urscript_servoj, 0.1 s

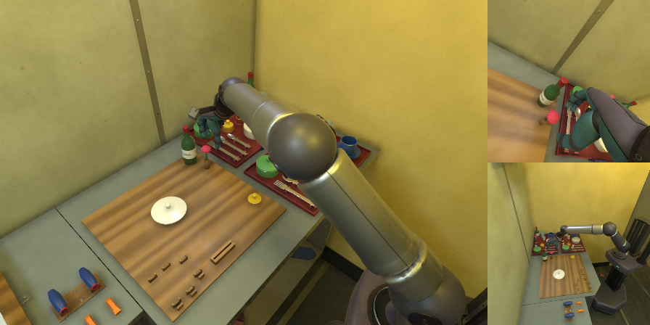R joints 1 47 -48 73 49 40 -24, 646 -304 124, 0 0 -100, 84 -54 0, 53, tips 15 13 124, 24 81 125, 6 81 125, -10 40 66, -21 39 59. Torso joints 587. Base. Camera 256 357 707, 29 -69 -67, -92 -40 1
servoj([0.0132, 0.8147, -0.8405, 1.2695, 0.8559, 0.6921, -0.4241])
rq_move(114)
set_thumb([0.015, 0.013, 0.124])
set_index([0.024, 0.081, 0.125])
set_middle([0.006, 0.081, 0.125])
set_ring([-0.010, 0.040, 0.066])
set_little([-0.021, 0.039, 0.059])
set_torso([0.587])
set_base([0.000, 0.000, 0.0000])

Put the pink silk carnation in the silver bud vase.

servoj([-0.0239, 0.8474, -0.8524, 1.2467, 0.8425, 0.6862, -0.3591])
rq_move(113)
set_ring([-0.010, 0.041, 0.065])
